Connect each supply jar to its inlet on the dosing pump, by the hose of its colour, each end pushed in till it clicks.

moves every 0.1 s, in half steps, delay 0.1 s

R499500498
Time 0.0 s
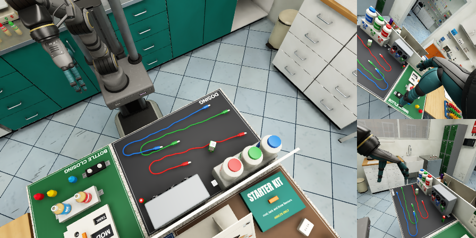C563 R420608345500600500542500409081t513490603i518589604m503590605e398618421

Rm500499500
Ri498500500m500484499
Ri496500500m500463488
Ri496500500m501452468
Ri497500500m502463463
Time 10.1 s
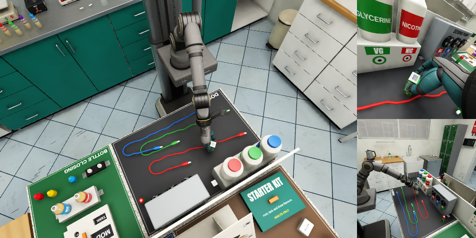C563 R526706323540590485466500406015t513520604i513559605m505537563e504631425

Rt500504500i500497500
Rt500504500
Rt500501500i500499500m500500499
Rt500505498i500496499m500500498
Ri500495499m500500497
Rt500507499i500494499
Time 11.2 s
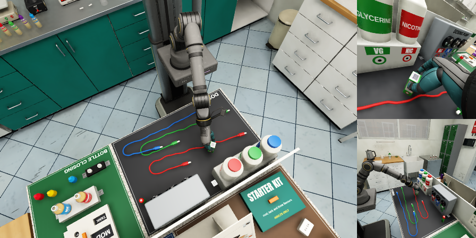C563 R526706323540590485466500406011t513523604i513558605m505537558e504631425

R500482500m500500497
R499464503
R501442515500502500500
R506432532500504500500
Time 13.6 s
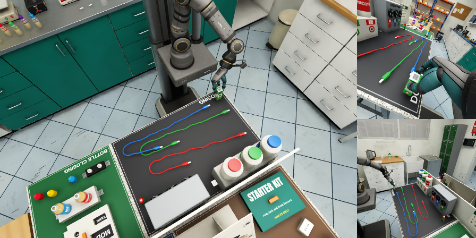C563 R540705393516590461408500461011t513523604i513558605m505537554e503618460

R500506500
hold
hold
R499500498
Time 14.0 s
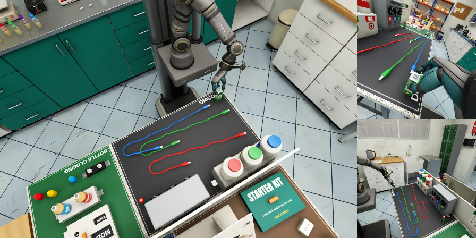C563 R540706393517591461408500461011t513523604i513558605m505537554e503618460

hold
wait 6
Re495500493
Rt501505499m500501500
hold
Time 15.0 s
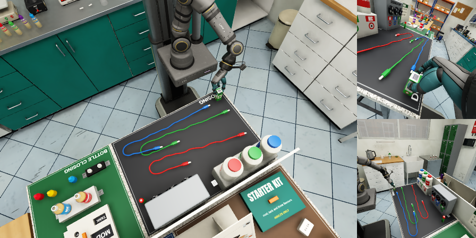C563 R540706393516591461408500461011t513523604i513558605m505537554e503618459

hold
hold
Re495500491
hold
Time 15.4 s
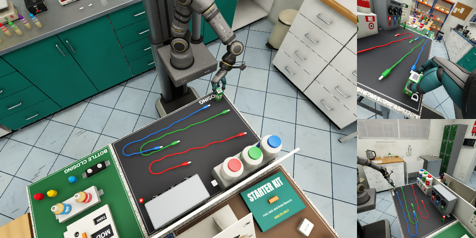C563 R540706393516591461408500461012t513523604i513558605m505538554e503618459

hold
Rt500503499i500497499
Rt500501500i500499500
Rt500499500i500501500
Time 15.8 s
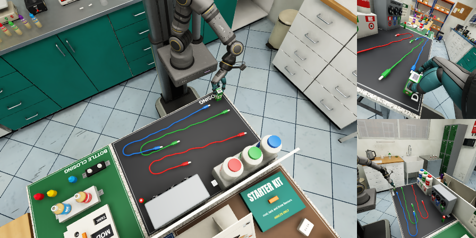C563 R540706393516591461408500461013t513523604i513558605m505538554e502618458

Rt500498500i500502500
Rt500498500i500502500
Rt500497500i500503500
Rt500491500i500508500m500499503
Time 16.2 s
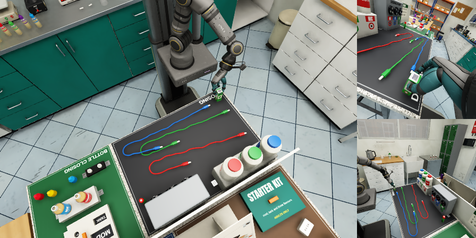C563 R540706393516591461408500461016t513520604i513561605m505538554e502618458

Ri500506500m500500505
Rt500493500m500499506
Rm500500505
Ri500501500
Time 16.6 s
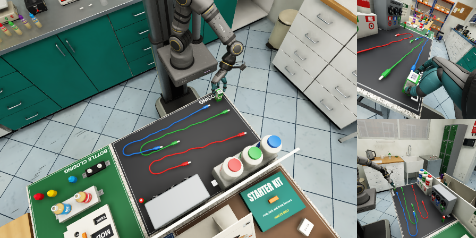C563 R540706393516591461408500461027t513512604i513566605m505537560e502618458

Rm500500502
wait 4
R499486498
R500458494502498499500
R501436480499490498500
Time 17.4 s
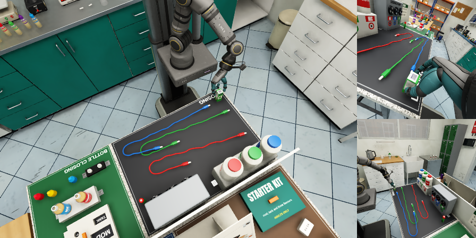C563 R540704393517591461408500461028t513512604i513567605m505537562e501618459

R506432459499478496500e468494529
R509442441498466494500
R511460429495456493500
R510476425495452493500
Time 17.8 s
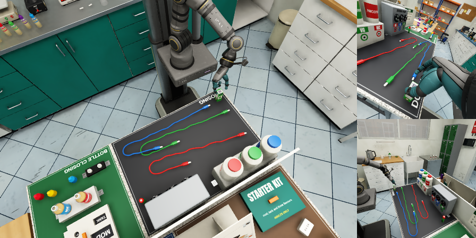C563 R542694386525590464415502447028t513512604i513567605m505537562e497617462

R509488430495452493500
R508496433495452493500
R510502436495452493500
R508506437495450491500
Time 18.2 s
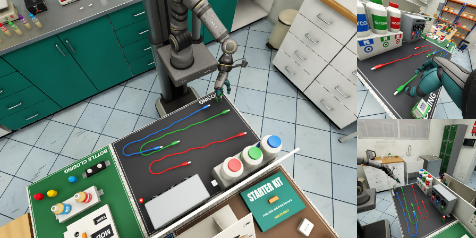C563 R544693376536588469430503429028t513512604i513567605m505537562e496617462

R509508439495450491500
R509510441495452491500
R510512443497452493500
R508514448497454493500
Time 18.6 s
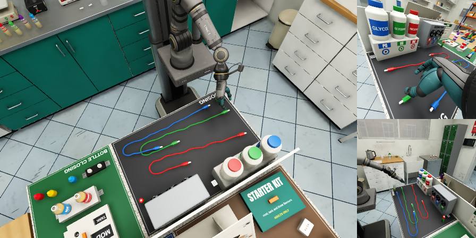C563 R546694367547586478452504413028t513512604i513567605m505537562e497618458

R507512452497458493500
R504510455495464493500
R505510457494466496500
R504512455494466496500
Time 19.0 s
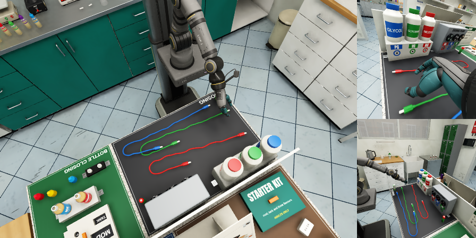C563 R548696360554584489473505404028t513512604i513567605m505537562e498619451

R505512453495464493500
R508512448495462491500
R509510441494458490500
R512512436494454490500
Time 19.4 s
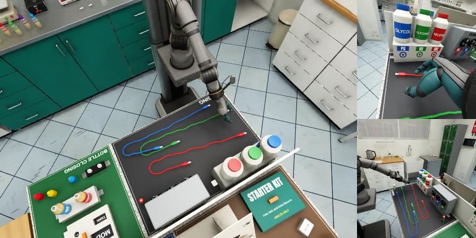C563 R549700352557582499495503400028t513512604i513567605m505537562e489622438

R511516429494452490500
R512524425495454491500
R512530420495458493500
R510528436496468495500
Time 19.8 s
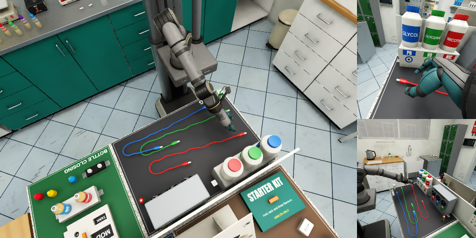C563 R552702341560579512521500402028t513512604i513567605m505537562e478635421

R506520461
hold
hold
hold
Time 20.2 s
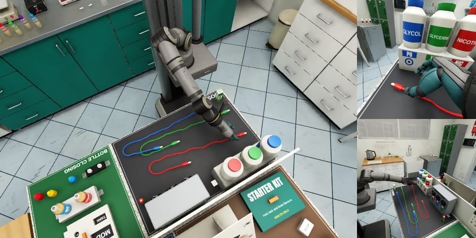C563 R552705336559579517529498404028t513512604i513567605m505537562e477641415

hold
Rt500504500i500496500
Rt500505500i500495500
Rt500505500
Rt500504500i500495500
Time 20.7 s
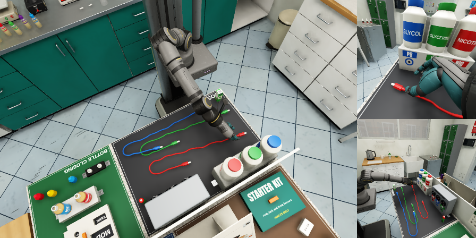C563 R553705336559579516529498404022t513516604i513563605m505537562e477641415

Rt500504500i500496500
Rt500504500i500496500
Ri500497499
Rt500499500i499500500
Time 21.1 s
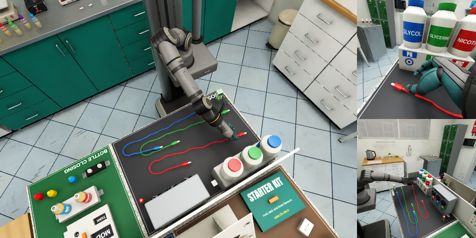C563 R553705336559579516529498404016t513519605i513559605m505537562e477641415

Rt500501500i500499500
Rt500505499i500495500m500500499
Rt500501500i500501500m500500501
Ri500501500
Rm500500501
hold
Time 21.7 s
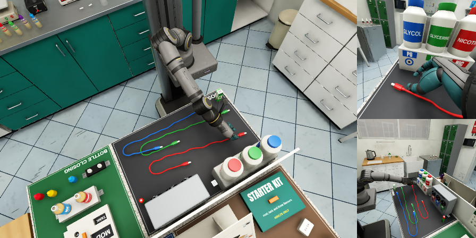C563 R553705336559579516529498404014t513520604i513558605m505537563e477641415

hold
R518518508
R535536514
R546556519
R544566520
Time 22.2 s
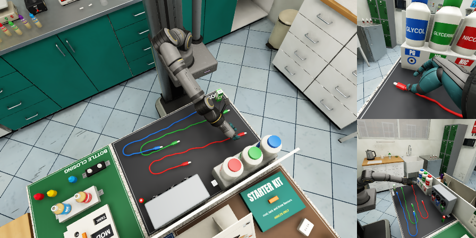C563 R558711338559579517529498404015t513520605i513558605m505537563e479643414

R531566514
R518556508
R508538503
hold
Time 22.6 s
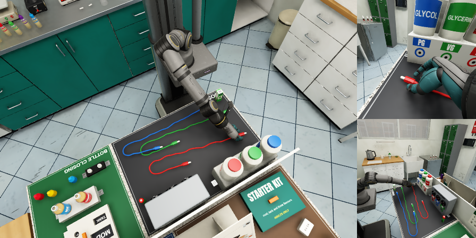C563 R561719340559579517529498404015t513520605i513558605m505537563e480647410

hold
Rt499500500
hold
Rt498500500
Rt498502500i500498500
Rt499504500i500496500
hold
Rt498505500i500496500
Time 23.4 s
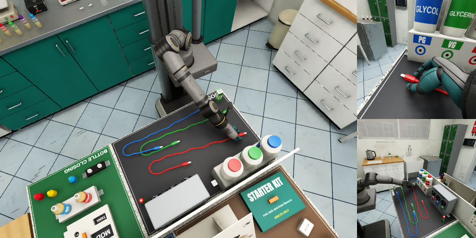C563 R561719340559579517529498404012t514522605i513556605m505537563e480648410

Ri500496500
Rt498505500i500496500
Rt498505500i500496500
Rt498506499i501496500
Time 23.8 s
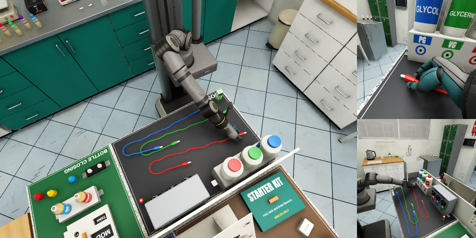C563 R561719340559579517529498404007t515525605i513552605m505537563e480648410

Rt498502499i500499500
Rt499512496i502490496m500500498
Rt500521492i503481492m500500497
Rt501527488i505475488
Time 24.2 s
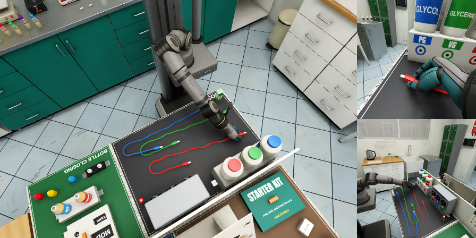C563 R561719340559579516529498404004t515527604i513550605m505537561e480648410

Rm500500497
Rm500500497
hold
Rm500500497
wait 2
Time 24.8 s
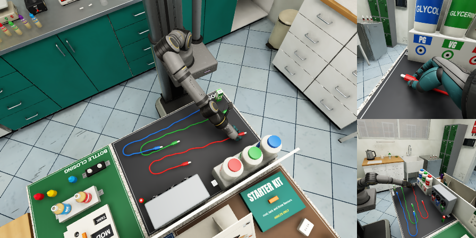C563 R561719340559579516529498404003t515528604i513550605m506537556e479648410

R499498498m500500498
R494480496502504499500
R491458493504510499500
R483442489506522500500t500518493i503482492m500500498
R476438488508532499500t499511497i502489496
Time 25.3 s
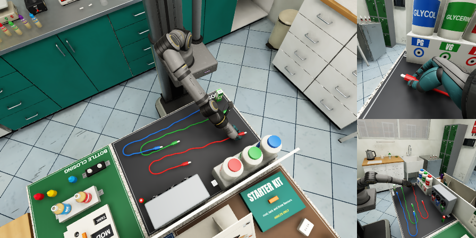C563 R560715339560578515524499403003t515528604i513550605m506537554e481644412

R468446484510542498500m500501498
R463454482510546498500
R459464482510546498500
R459472482512546498500
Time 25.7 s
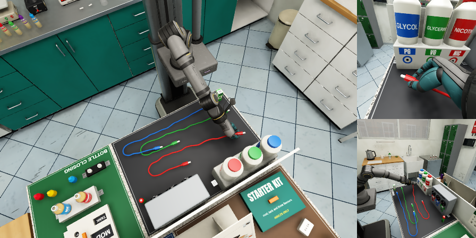C563 R554707336563577505501505400005t514527605i513550605m506538552e487635420

R457480482512548498500t501512496
R457486482513548499500
R457490482511548500500
R459492482511546500500
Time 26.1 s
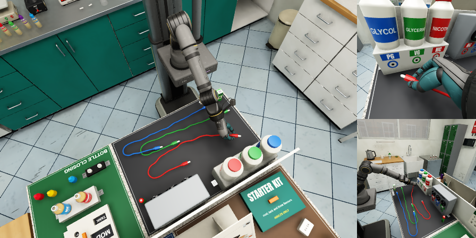C563 R547705333564577492472513405004t514527605i513550605m506538552e497630426

R459494482510546498500
R456496480510548498500
R456496480511548500500t501512496
R455496479511548500500
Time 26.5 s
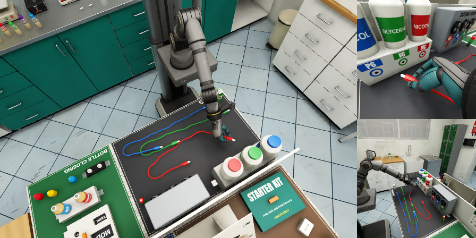C563 R541704330561577482452518414004t514527605i513550605m506538552e507629429

R455498479511548500500
R456500474511548500500
R457502472510548498500
R457504465511548500500
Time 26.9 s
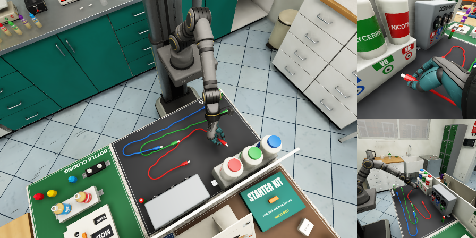C563 R534704326556578471432523431004t515527604i513550605m506538552e516631430

R457508456511548500500
R463514448511546500500
R473520440508536499500t501513496i502488496
R483524440t501516494i502485494
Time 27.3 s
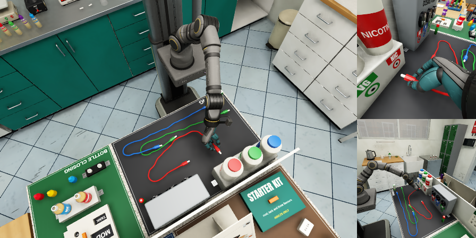C563 R528706318548580463417527451004t515527604i513550605m506538552e522639424

R492520456502512499500t501519493i503483493
Rt502521492i504480492
R498504490t501519493i503482492
Rt501511496i502489496
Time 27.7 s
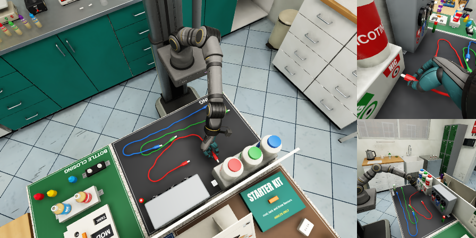C563 R527709312546580462415528456004t515528604i513550605m506538552e523645420

hold
hold
hold
hold
hold
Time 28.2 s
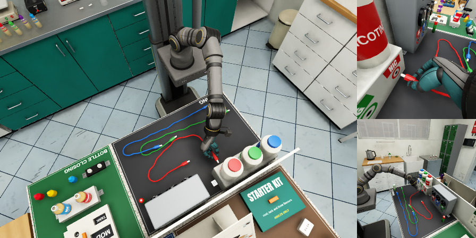C563 R527709312546580461415528456004t515527604i513550605m506538552e523645419

hold
R503500490500496500500
R506500483500492500500
R509500479
R508500482
R506498487
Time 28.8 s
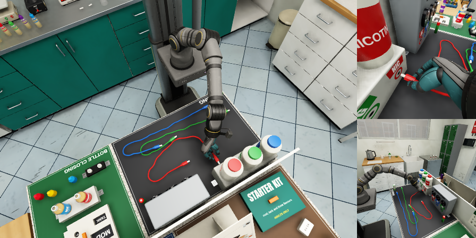C563 R528709309547580463416528453004t515527604i513550605m506538552e522647417

R506498489
R503500492
hold
hold
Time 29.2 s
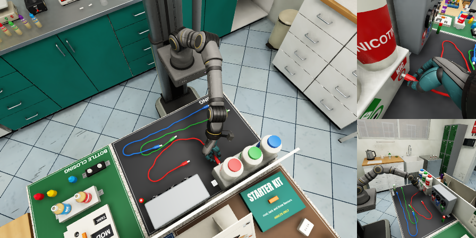C563 R529709308547580463416528453004t515527604i513550605m506538552e522648416

Rt501514496i503486495
Rt501517494i503484493
Rt501519493i503481492
Rt502522491i503479490
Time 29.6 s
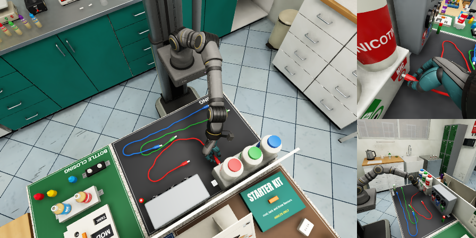C563 R529709308547580463416528453004t515527604i514550605m506538552e522648416

R501498497t503525489i504476488
R504498494
R505498492
R506500489
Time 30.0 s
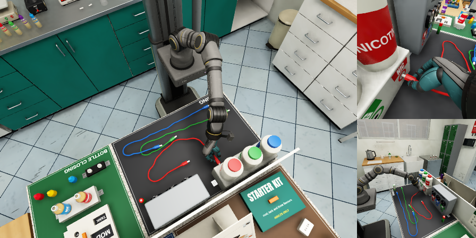C563 R529709308547580463416528453003t515528604i513550605m506538552e522649416

R510500488
R512500487
R511500489
hold
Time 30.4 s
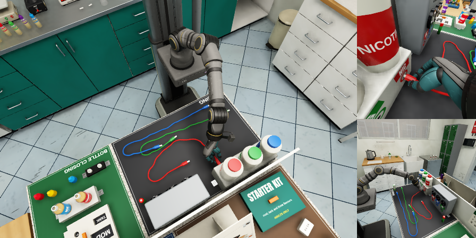C563 R530709307547580463416528453003t514528604i513550605m506538552e522650415

hold
hold
R505500496t504520492i504480491
R500500500497500499500t501508498i501492498
R497500508495508498500t500499500i500501500
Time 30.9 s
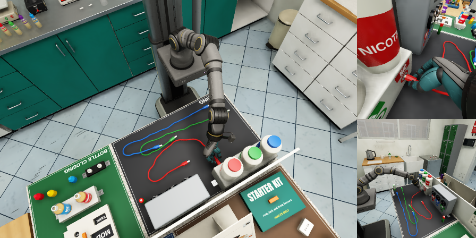C563 R530709306547580463416528453003t514528604i513550605m506538552e522650415

R492502514495518498500t500499500i500501500
R490504519492526497500t500498500i500501500
R489504521492528497500t500498500i500501500
R491502516t500497500i500502500
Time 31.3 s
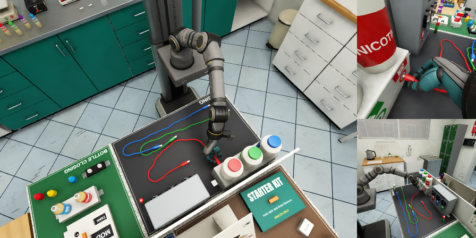C563 R529709308545578456413528460007t514526604i513553605m506538552e525649418

R495500508497512499500
Rm500499502
Rt499499500i500501500m500499506
R498500501i500501500m500499507
